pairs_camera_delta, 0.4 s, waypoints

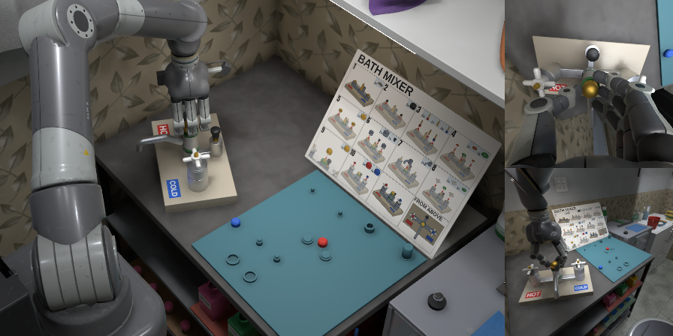R -148 -111 1812, -1 71 71, 21 69 -69, 26, tips 0 -23 176, 30 15 177, 0 26 179, -30 17 177. Base. Camera 1343, 0 -71 -71

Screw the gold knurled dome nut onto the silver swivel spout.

position x=+0 y=+0 z=-1 rotation rx=+0.0 ry=-0.2 rz=-0.2 grip=+2 thumb thumb_x=+0 thumb_y=-2 thumb_z=+0 index index_x=+0 index_y=+2 index_z=+0 middle middle_x=+0 middle_y=+2 middle_z=+0 ring ring_x=+0 ring_y=+2 ring_z=+0 | base forward=+0 left=+0 turn_left=+0.0
